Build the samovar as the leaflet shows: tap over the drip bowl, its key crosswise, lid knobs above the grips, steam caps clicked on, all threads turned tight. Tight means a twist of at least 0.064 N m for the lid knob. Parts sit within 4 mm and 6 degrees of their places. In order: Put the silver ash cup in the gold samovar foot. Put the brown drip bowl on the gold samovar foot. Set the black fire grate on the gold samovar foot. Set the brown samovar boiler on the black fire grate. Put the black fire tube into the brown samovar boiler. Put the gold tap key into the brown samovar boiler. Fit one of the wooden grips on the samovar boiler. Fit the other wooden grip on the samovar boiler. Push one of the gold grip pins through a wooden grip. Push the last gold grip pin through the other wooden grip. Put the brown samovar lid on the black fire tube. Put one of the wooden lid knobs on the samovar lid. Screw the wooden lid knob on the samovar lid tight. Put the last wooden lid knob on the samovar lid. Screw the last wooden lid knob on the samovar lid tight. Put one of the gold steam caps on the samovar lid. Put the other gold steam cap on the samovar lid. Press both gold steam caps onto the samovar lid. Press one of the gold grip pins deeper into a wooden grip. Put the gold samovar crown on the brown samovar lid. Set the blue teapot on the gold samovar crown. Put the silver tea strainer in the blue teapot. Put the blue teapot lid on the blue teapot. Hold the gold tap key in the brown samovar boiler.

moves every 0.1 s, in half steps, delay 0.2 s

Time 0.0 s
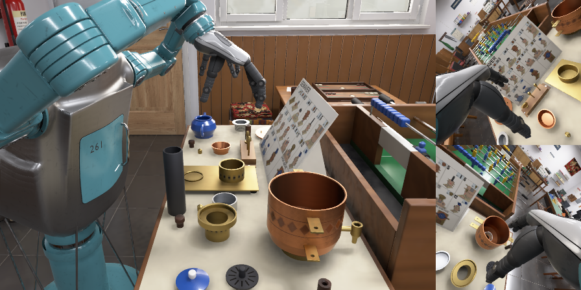C523 R505547421500600500596500473096t515488623i521606624m504606625e450514362 L498556537500600500404500527096t515512623i521394624m504394625e442554590

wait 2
R499502506504500500500
R500504513512500502500
R499506522520500504500e501508494
R497508530528502508500e498504495
R495510540536504510500e498506492
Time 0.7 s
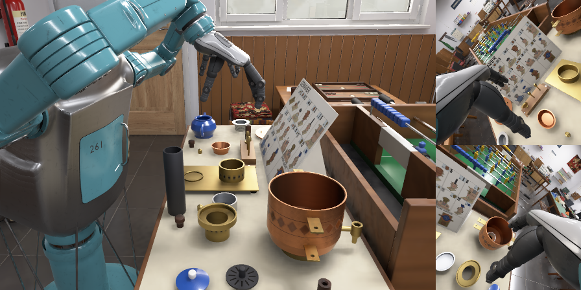C523 R504548425498599511596505474096t515488623i521606624m504606625e451515361 L498556537500600500404500527096t515512623i521394624m504394625e442554590

R493506548545506513500e500516487
R490500558555508516500e501520485
R486494565563512522500e503524486
R486488569571518529500e501524485
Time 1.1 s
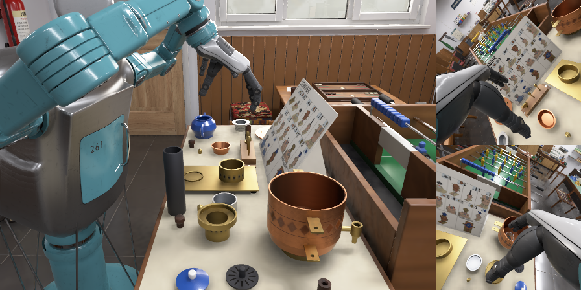C523 R502548437490589545593524474096t515488623i521606624m504606625e451518359 L498556537500600500404501527096t515512623i521394624m504394625e442554590

R485476571578524537500e501526485
R484464573585530549500e505530487
R487454568589536563500e503530486
R496450559589540576500e506532489
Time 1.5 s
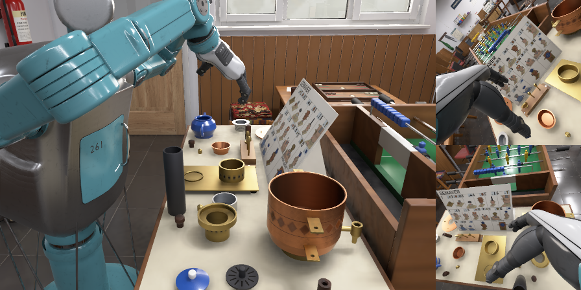C523 R499542452482553583579558480096t515488623i521606624m504606625e451523357 L498556537500600500404500527096t515512623i521394624m504394625e442554590

R505450546585542588500e508534493
R515454535581542599500e507530495
R526462523576542608500e508530498
R538474513572540615500e510536498
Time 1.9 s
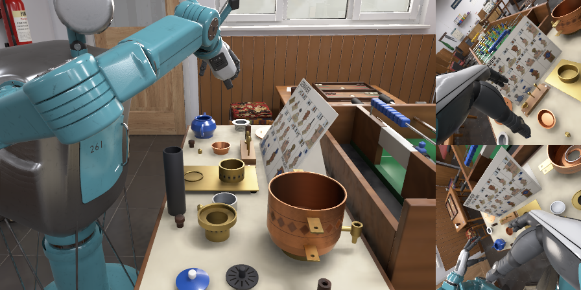C523 R501529463500486599527595513096t515488623i521606624m504606625e453529355 L498556537500600500404500527096t515512623i521394624m504394625e442554590

R546490506570538623500e511534501
R552504500567534630500
R555516495567532635500
R558532488569532639500
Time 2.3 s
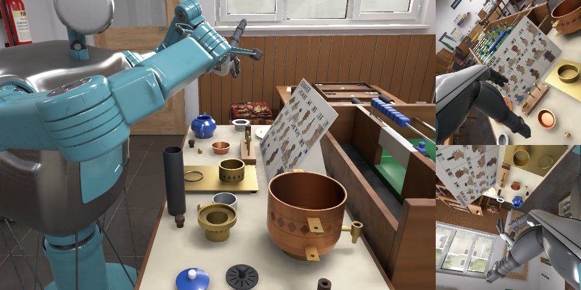C523 R512525464554463576458567562096t515488623i521606624m504606625e455536355 L498557537500600500404500527096t515512623i521394624m504394625e442554590

R559544484572532642500
R558552481575534644500
R553556476574540639500
R542554468565544621500
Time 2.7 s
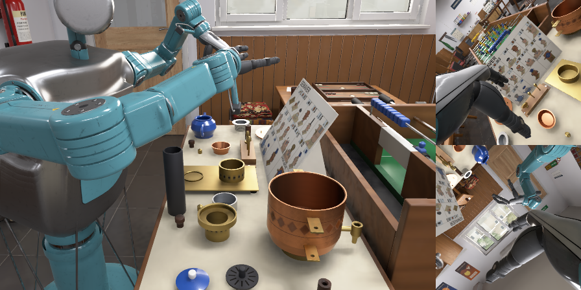C523 R526535460587509548456472585096t515488623i521606624m504606625e457543356 L498556537500600500404500527096t515512623i521394624m504394625e442554590

R527542462549546596500
R510526456531546571500e495502493
R494512452511542551500e493498492
R482508448498538542500e490492488
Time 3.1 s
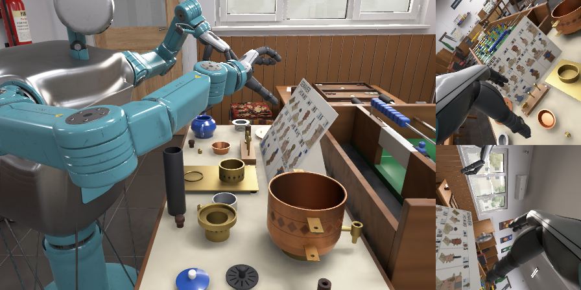C523 R532546451577555533521430568096t515488623i521606624m504606625e456544355 L498556537500600500404500527096t515512623i521394624m504394625e442554590

R474504443492532536500e489484487
R466506441490530536500e489484487
R464508440491528538500e489484487
R460512443495528540500e490486490
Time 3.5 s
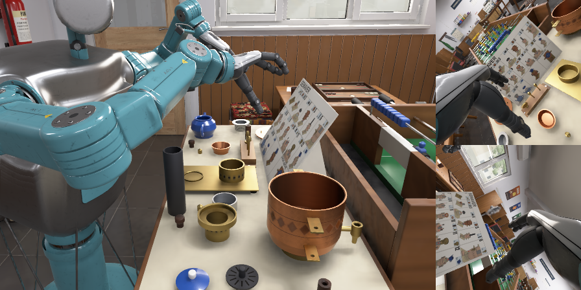C523 R525549437561579511560446559096t515488623i521606624m504606625e454542352 L498557537500600500404500527096t515512623i521394624m504394625e442554590

R458514446499528540500e490490490
R457516448504530540500e491492491
R459518453506530540500e493494492
R460516461505528537500e496496495
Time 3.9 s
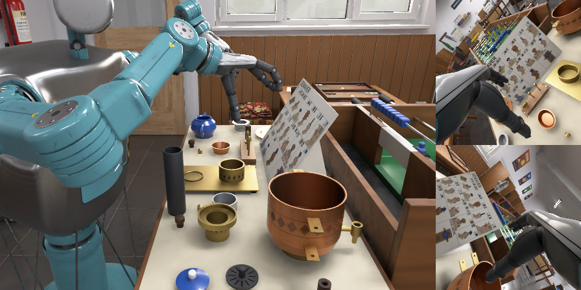C523 R516552427540592502581464546096t515488623i521606624m504606625e451540350 L498557537500600500404500527096t515512623i521394624m504394625e442554590

R463512467505524532500
R468512471504522527500
R475510475504518522500
R480506483502514517500
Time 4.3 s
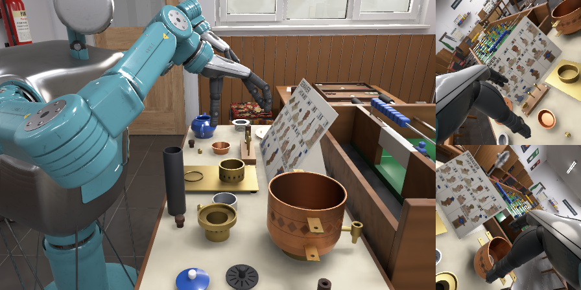C523 R506556419515599501595485527096t515488623i521606624m504606625e450539349 L498556537500600500404500527096t515512623i521394624m504394625e442554590

R486502488502508510500
R492500494500504504500e502504501
hold
hold
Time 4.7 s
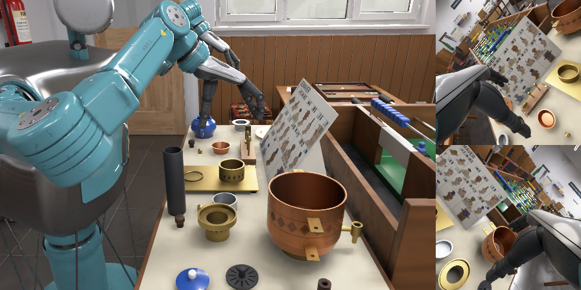C523 R503556416509600502597491522096t515488623i521606624m504606625e449539348 L498557537500600500404500527096t515512623i521394624m504394625e442554590

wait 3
Li501500500
Li502500500m501500500
Li502500500m502500500
hold
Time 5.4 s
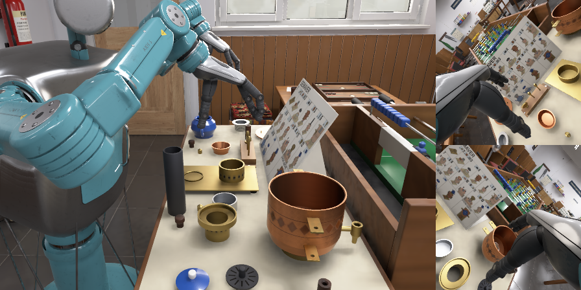C523 R503556417509600502597491522096t515488623i521606624m504606625e450540348 L498556537500600500404500527096t515512623i523395624m505394625e442554590

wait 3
L511510483500506500500t500499500i501503501m500501500
L524520463500514500500t500496501i501508501m500505500
R500502500 L535530446500522500500t500495501
L540538433498526499500t500493501m500505500
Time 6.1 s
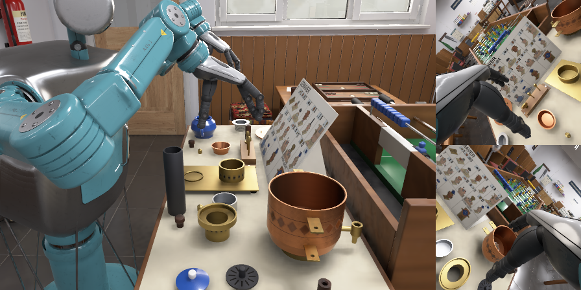C523 R503556417509600502597491522096t515488623i521606624m504606625e450540348 L501558533500600500405500531096t515510623i524398625m506395625e444553589

L540544424499528497500t500496501i500499500m501500500
L539546419499530497500t500493501i499503500m500503500
L532548415499530497500t500499500i500501500
L526548412498530499500t500497500i500501500m500502500
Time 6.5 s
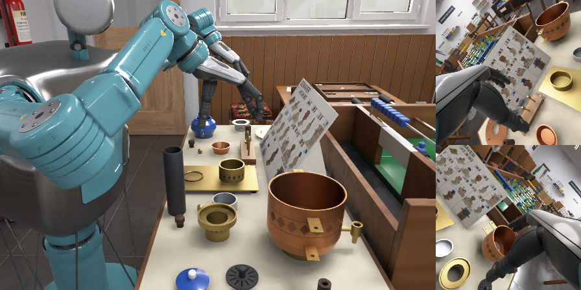C523 R503556417509600502597491522096t515488623i521606624m504606625e450540348 L508566520501600500412501547089t515505625i524402625m506399625e452547587

L520548411498530499500t500502499m500502500
L516548411496530498500i500499500
L509548410497530496500
Re500502500 L504548407499530497500e565484455
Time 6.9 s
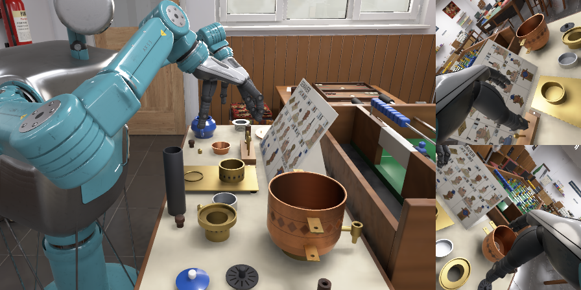C523 R503556417509600502597491522096t515488623i521606624m504606625e450540348 L513577499501600499426501567085t515503624i524403625m506402625e464540581

L498546406498532499500e568484448
L494544404496532500500e565478442
R500500500 L489538406496528498500e562472435
L483536405498526499500e559470427
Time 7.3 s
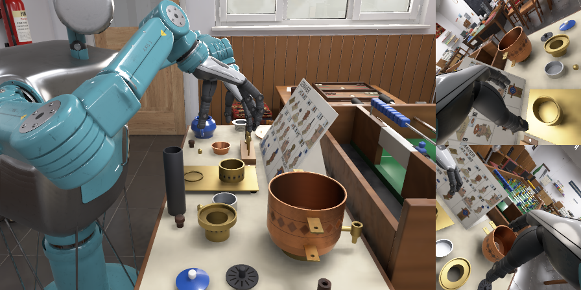C523 R503556417509600502597491522096t515488623i521606624m504606625e450540348 L513586482501600498441502580086t515504624i524403625m506403625e478535570

L475534405498516499500e556474421
L470532407e553486417
L465534409e551500412
L465538413e547514412
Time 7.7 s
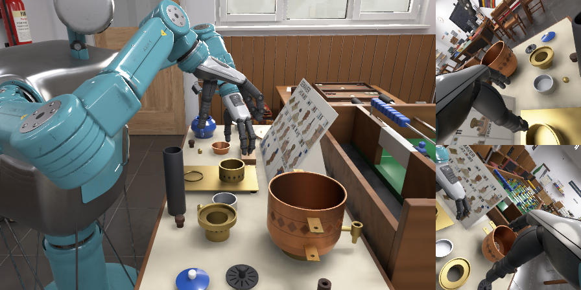C523 R503556417509600502597491522096t515488623i521606624m504606625e450540348 L509594462501600498453503588086t515504624i524403625m506403625e490530553

L469554434
L476566456
L486568479
L497556494
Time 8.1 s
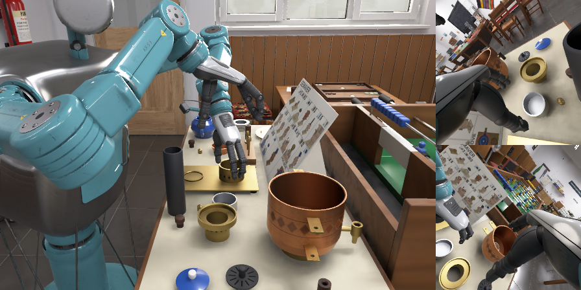C523 R503556417509600502597491522096t515488623i521606624m504606625e450540348 L502605446501600497453503588086t515504624i524403625m506403625e498535538

L500534500e505516496
hold
hold
hold
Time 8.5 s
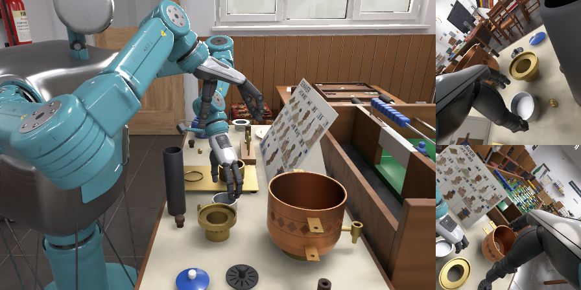C523 R503556417509600502597491522096t515488623i521606624m504606625e450540348 L501613445501600497453503588086t515504624i524403625m506403625e499540535

L502516501
L504532500
L503538499e505518491
L500534500e504506488
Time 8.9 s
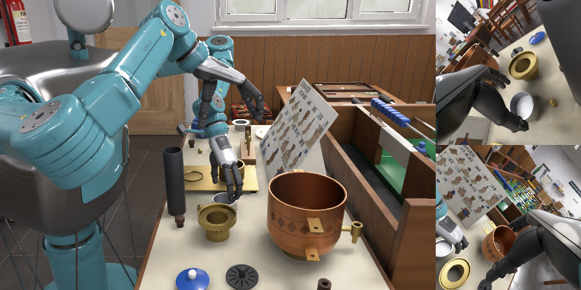C523 R503556417509600502597491522096t515488623i521606624m504606625e450540348 L501616445501600497453503588086t515504624i524403625m506403625e500542535

L500524500e503504490
L500516500
L500512500
hold
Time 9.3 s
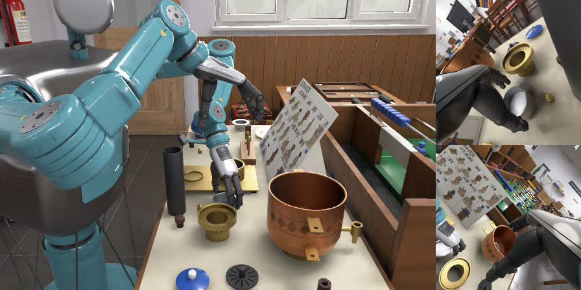C523 R503556417509600502597491522096t515488623i521606624m504606625e450540348 L502622445501600497453503588086t515504624i524403625m506403625e500543533

hold
hold
Lt500493500i500505500m500506500
Lt500487500i500511500m500511500
Lt500487500i500512500m500512500
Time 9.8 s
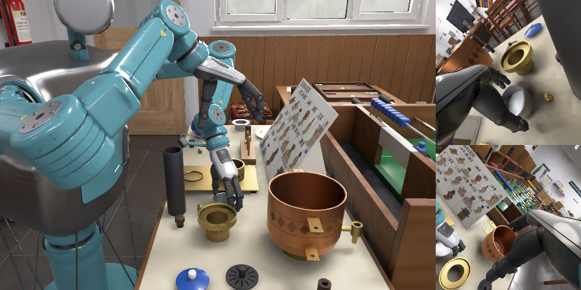C523 R503556417509600502597491522096t515488623i521606624m504606625e450540348 L502623445501600497453503588083t515502624i524404625m506404625e501544533

Lt500494500i500504500m500505500
Lt500497500i500504500m500504500
Lt500491500
Lt500482499i499508500m500508499
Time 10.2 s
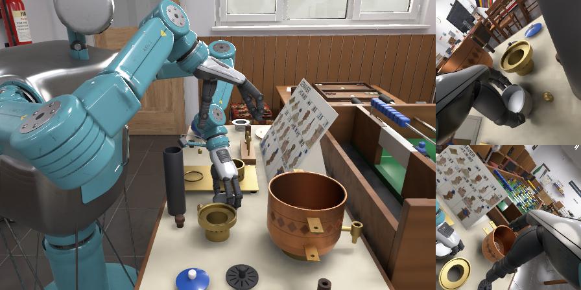C523 R503556417509600502597491522096t515488623i521606624m504606625e450540348 L502623445501600497453503588061t515490624i524414626m506414625e501544533

Lt501477498i499510500m500510499
L500498500t501481498i499509499
L500494500t501482498
L500484500t501484499i499508500
L500472500t500486499i499507500m500508499
L500460500t500488499i500506500m500507499
L500450500t500489499i500505500m500506499
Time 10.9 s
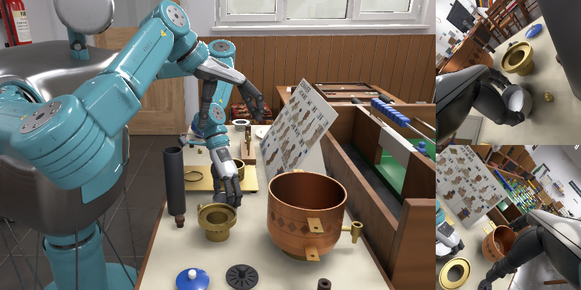C523 R503556417509600502597491522096t515488623i521606624m504606625e450540348 L502621445501600497453503588061t516490625i524415625m506414626e500541533

L500456500
L500478500t500489499
Lt500490499
hold
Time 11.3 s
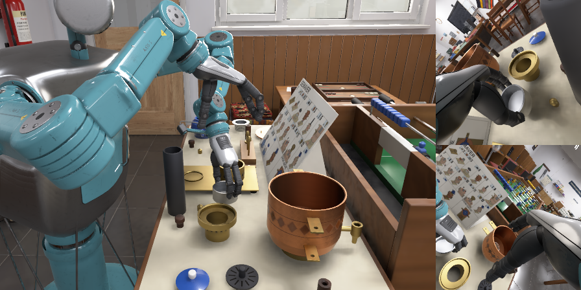C523 R503556417509600502597491522096t515488623i521606624m504606625e450540348 L501612445501600497453503588061t515491624i524415625m506414625e499535534

L500498500i499504500m500505499
L501488507500502500500
L502474522500504500500
L505460541500506500500t500490500
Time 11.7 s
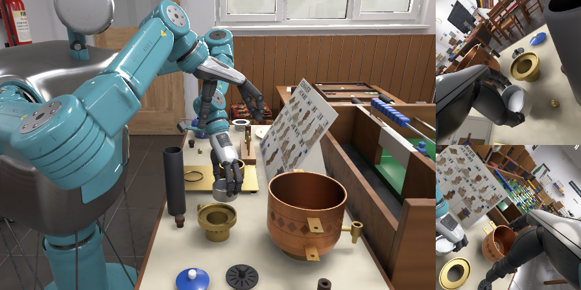C523 R503556416509600502597491522096t515488623i521606624m504606625e450540348 L502610446501600497454503589061t515491624i524415625m506414625e499534535

L508450561500508500500
Re500502500 L512454579500508500500e451464585
L516468594500510500500e441482598
L516474601501510503500t500488499i500505500m500506499e435496597
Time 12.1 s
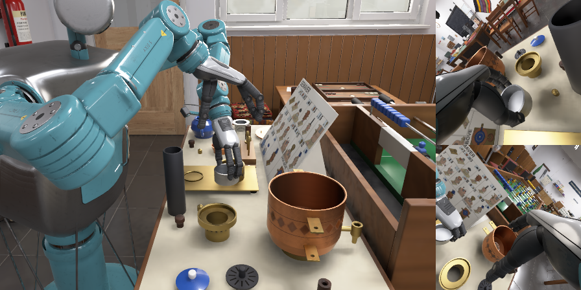C523 R503556416509600502597491522096t515488623i521606624m504606625e450540348 L503602457502600497458504591061t515491624i524415625m506414625e491526548

L515470601501510503500
L512476592501510503500
L510494580502510501500
L507520556502510501500
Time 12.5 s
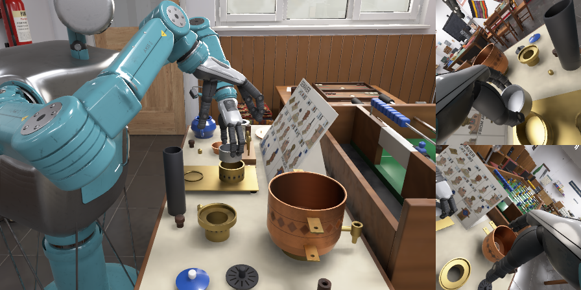C523 R503556417509600502597491522096t515488623i521606624m504606625e450540348 L507596480501600496465504594061t515491624i524415625m506414625e477528568

L505544525
L501544507502502501500t501490500
L500524500
Lm500505500
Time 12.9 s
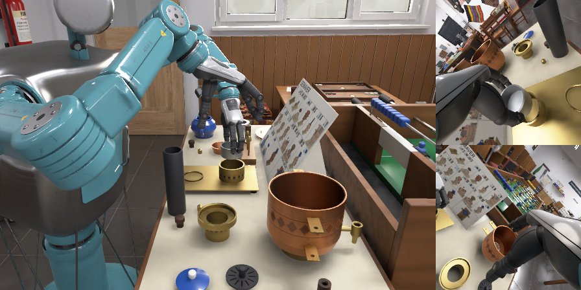C523 R503556416509600502597491522096t515488623i521606624m504606625e450540348 L508603485500600496469504595061t515491624i524415625m506414625e474533573

Lt500489499
Lt500487499i499506500m500506500
L500504500t500486499m500507499
L500514500501500503500t500487499
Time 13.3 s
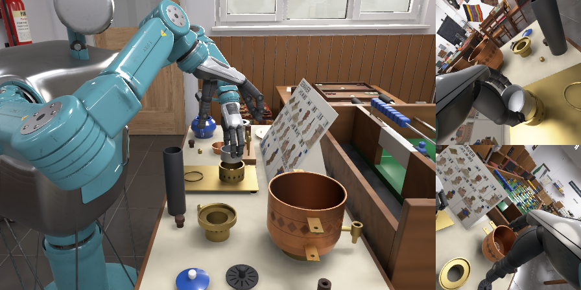C523 R503556417509600502597491522096t515488623i521606624m504606625e450540348 L508603485500600496469503595061t516491624i524415625m506414626e474533572

L500520500t501488499
L500518500i499505500m500506499
L500512500t500489499
L500510500
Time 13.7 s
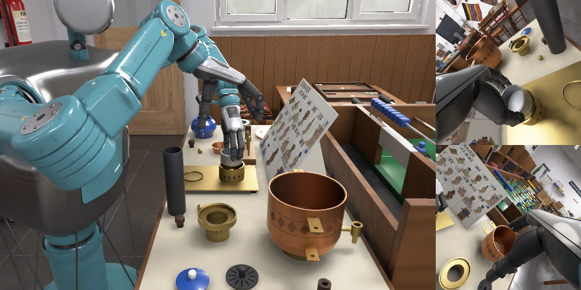C523 R503556417509600502597491522096t515488623i521606624m504606625e450540348 L508607485499600497469503595061t516491624i524415625m506414625e476534571

L500512500i500505500
L500512500
L500512500
L500516500t501490500
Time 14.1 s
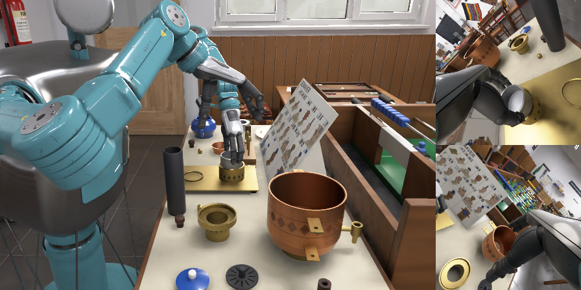C523 R503556417509600502597491522096t515488623i521606624m504606625e450540348 L508609485499600497469503595061t515491624i524415626m506414625e476534571

L500516500
L500514500
L500510500
Lt500487499
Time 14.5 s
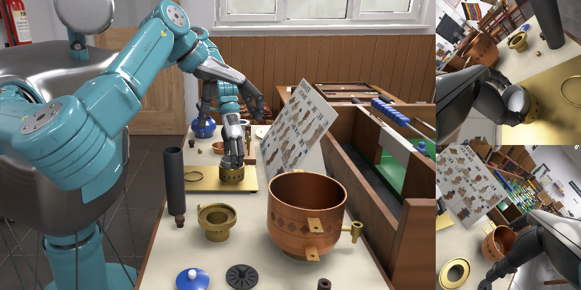C523 R503556417509600502597491522096t515488623i521606624m504606625e450540348 L508612485499600497469503595061t516491624i524415626m506414625e477535570

Lt500486499i499506500
Lm500506499
Lt500487499
Lt500493500i500503500m500503500
Lt501500500i501500500m500501500
Lt500501500i500499500m500499500
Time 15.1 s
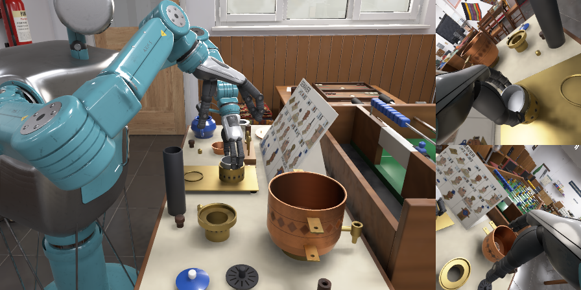C523 R503556417509600502597491522096t515488623i521606624m504606625e450540348 L508613485499600497469503595062t516491625i524415626m506414625e478535570

Lt500501500i500498500m500498500
Lt500502500i500498500m500497500
Lt500503500i500497500m500497500
Lt500510500i500492500m500491500
Lt499514499i499490500m500488500
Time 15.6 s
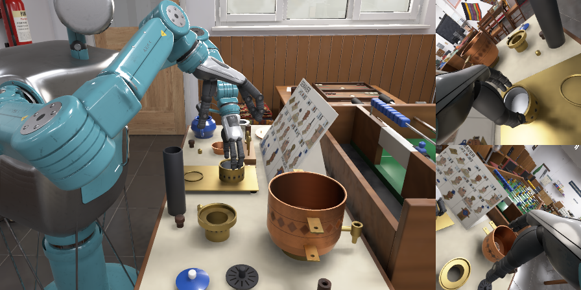C523 R503556417509600502597491522096t515488623i521606624m504606625e450540348 L508613485499600497469503595069t516495625i524411626m506411625e478535570

Lt499510500i500491500m500491500
Lm500496500
hold
Lt500499500
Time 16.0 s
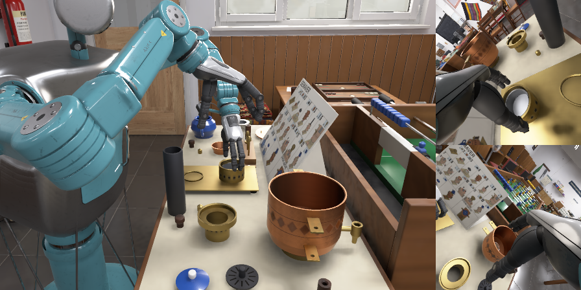C523 R503556417509600502597491522096t515488623i521606624m504606625e450540348 L508613485499600497469503595091t515507624i524401626m506400625e478535570

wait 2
L500486500
L500464500500502500500
L498450512
L495448536500504500500
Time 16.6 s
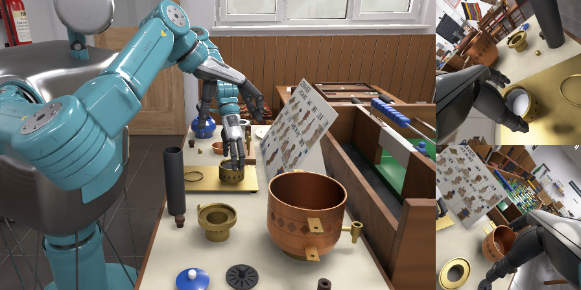C523 R503556417509600502597491522096t515488623i521606624m504606625e450540348 L508611485499600497469503595090t515506624i524401626m506400625e477534571

L490470561500506500500
L486504581500508500500
L486526595500508500500
L485526601500508500500
